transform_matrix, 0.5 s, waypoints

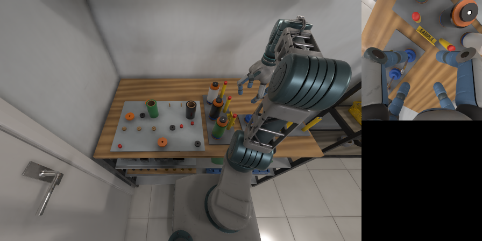R 516 -154 211, 0 -1 -100, 100 -7 1, 79, tips 0 -49 157, 50 0 158, 0 49 158, -50 0 158. Base. Head 2 55. Camera 12 166 686, 57 2 -82, 3 -100 0
matrix: 0.069 0.998 0.005 0.516 0.998 -0.069 -0.008 -0.154 -0.007 0.005 -1.000 0.211; gripper: 0.079; thumb: 0.000 -0.049 0.157; index: 0.050 0.000 0.158; middle: 0.000 0.049 0.158; ring: -0.050 0.000 0.158
base: 0.000 0.000 0.000
head: 0.033 0.960

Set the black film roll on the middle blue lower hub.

matrix: 0.139 0.990 0.000 0.521 0.990 -0.139 0.003 0.038 0.003 0.000 -1.000 0.208; gripper: 0.080; thumb: 0.000 -0.050 0.157; index: 0.050 0.000 0.157; middle: 0.000 0.050 0.158
